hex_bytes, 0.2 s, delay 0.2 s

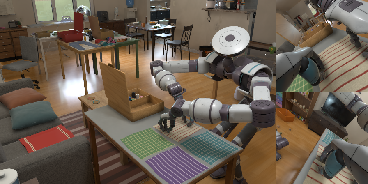R 325 896 1518, 0 100 0, 59 0 -81, 21, tips 22 40 151, 30 80 153, 6 83 154. L 174 897 1415, -2 100 0, 58 1 -81, 11, tips 23 -48 149, 30 -76 152, 6 -82 153. Base. Camera 915, -1 40 92, 100 3 0

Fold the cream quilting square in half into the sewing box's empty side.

800800800800800800D498008447F78007E27F68007F27F1800800800800800800C107F780D80B800800800800800800800800800
